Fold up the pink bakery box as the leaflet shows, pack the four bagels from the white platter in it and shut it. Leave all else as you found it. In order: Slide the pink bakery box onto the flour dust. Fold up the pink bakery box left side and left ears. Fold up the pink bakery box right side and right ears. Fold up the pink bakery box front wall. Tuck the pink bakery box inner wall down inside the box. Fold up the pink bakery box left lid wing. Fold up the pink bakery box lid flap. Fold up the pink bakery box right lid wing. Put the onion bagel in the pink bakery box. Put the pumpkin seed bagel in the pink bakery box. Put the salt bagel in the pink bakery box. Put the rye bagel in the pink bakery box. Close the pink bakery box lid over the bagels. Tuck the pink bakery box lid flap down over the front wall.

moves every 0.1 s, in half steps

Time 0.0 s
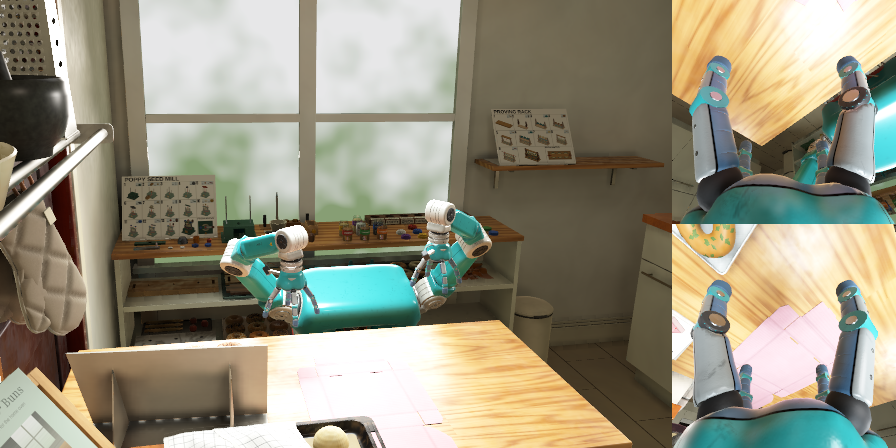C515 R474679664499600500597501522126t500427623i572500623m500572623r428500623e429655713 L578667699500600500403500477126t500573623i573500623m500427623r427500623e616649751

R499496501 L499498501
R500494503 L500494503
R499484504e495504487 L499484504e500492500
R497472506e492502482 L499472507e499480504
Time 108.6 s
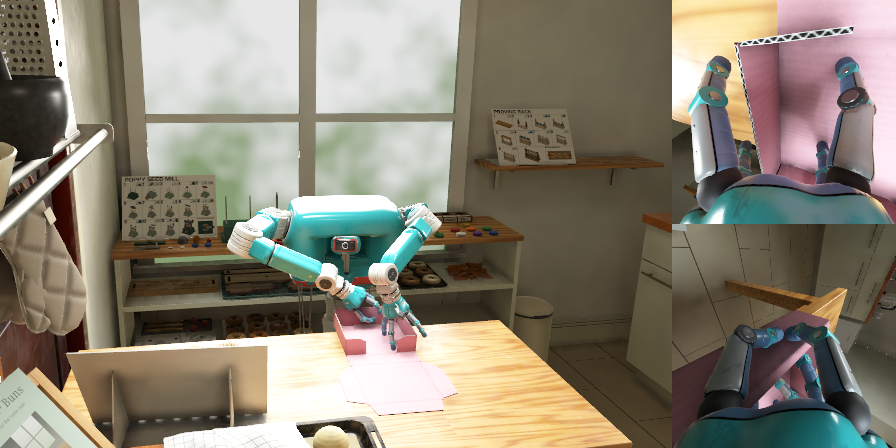C515 R537713745575564516559446440014t500490621i511500621m500517622r479500621e430649739 L557715710534594506448524418126t500572624i573500623m500428623r427500623e576639764

R500488500500504500500t501523482m503463467r529501481
R501486501499502510500t501523482i466501468m504463467r529501481 Lr508500503
R504486501495502520500i466500469m500464470r532500477 Lt500499500
R506486503493502529500e553428507
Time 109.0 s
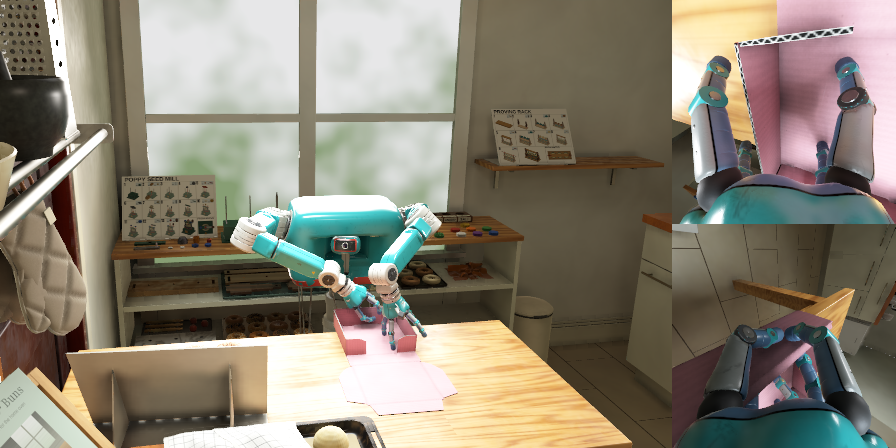C515 R537713745570570514562450440013t500490621i510500621m500517622r480500621e435643739 L557715710534594506448524418126t500571624i573500623m500428623r427500623e576639764

R506488503494500530500e553434510
R504490501497500519500e533458508
Re513484504 Lr508500503
R501492501
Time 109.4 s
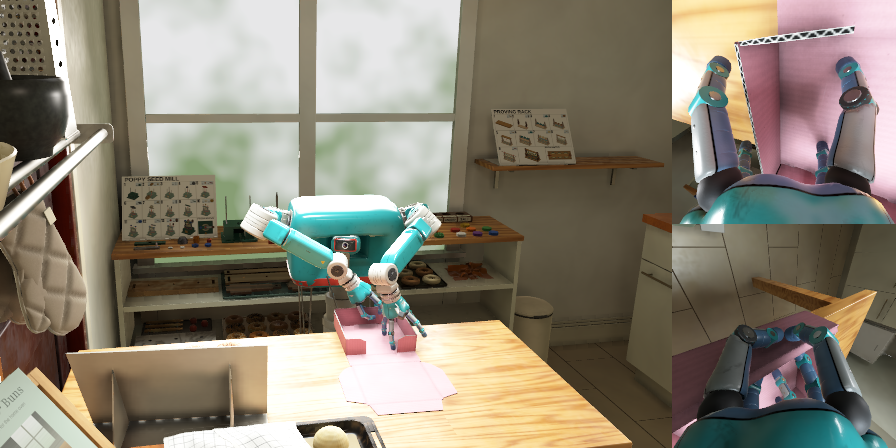C515 R537713745560579511568457441013t500490621i510500621m500516622r481500621e442634741 L557715710534594506448524418126t500572623i573500623m500428623r427500623e576640764

Lt500498501
hold
Lr509500503
Ri467500470m500465472r529500479
R501496501t500515489i476500480m500473481r523500486
R501498501t500499498i496500495m500492495r508500497
R501500501t500486502i513500501m500507501r495500502 Lt500497501
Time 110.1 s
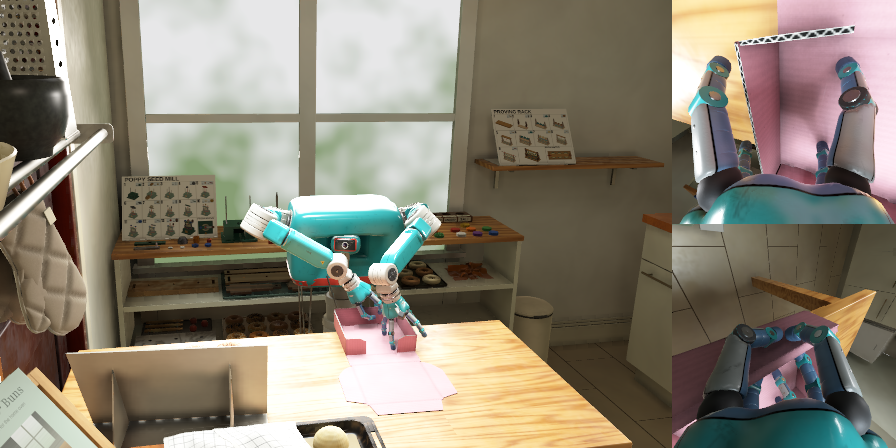C515 R537713745560579511568456441014t500489621i511500621m500517621r481500621e442634741 L557715710534594506448524418126t500572623i573500623m500428623r427500623e576639764

Rt500485502i516500502m500509502r493500503
Rt500485503i516500503m500511503r493500503
R500504503502500504500t500493501i509500502m500507502r495500502
R500510500501500511500t500499500i503500500m500502500r497500501
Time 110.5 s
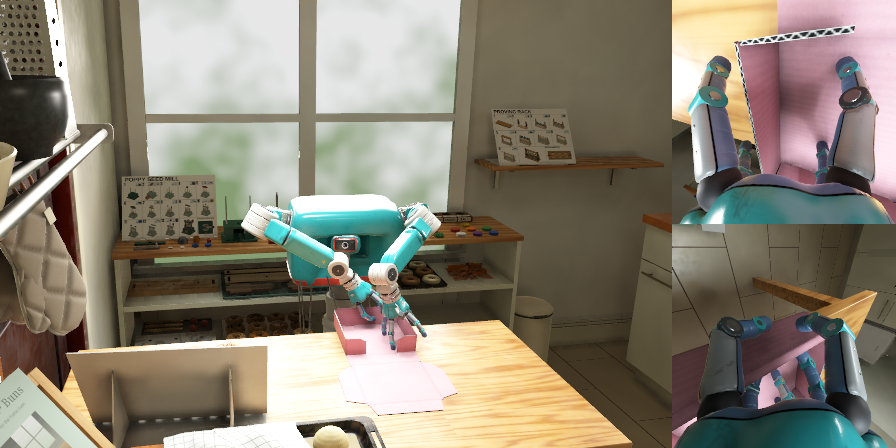C515 R537713745558580511569458442040t500473623i527500623m500526624r474500623e442634741 L557715710534594506448524418126t500572623i573500623m500428623r427500623e576640764

R501514499498500520500i499500500r498500501 Lr510500503
R503516500497500521500 Lt500497502
R503516500497500519500 Lt500496502
R503516500498500514500r501500500 Lr510500504
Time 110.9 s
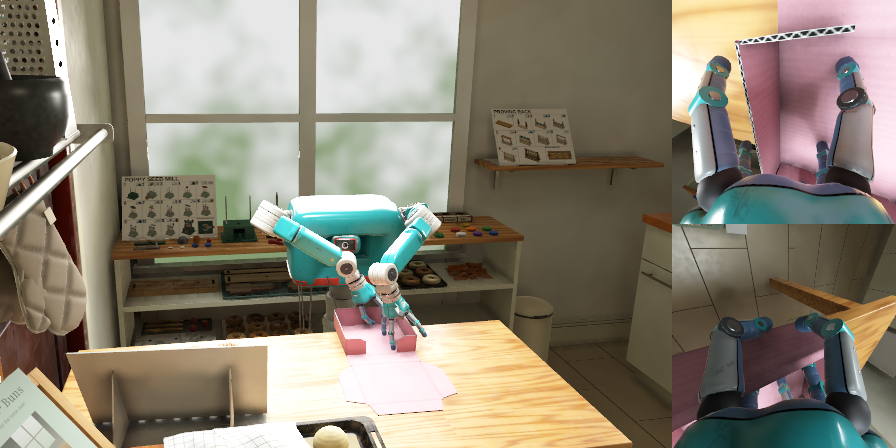C515 R537716745547588509575466443038t500474623i525500623m500525623r472500624e450632742 L557715710534594506448524418126t500572624i573500623m500428623r427500623e576639764

R501512499499502510500r502500499
Rr503500499
R500502500500500503500 Lt500497501
R500502500r502500500
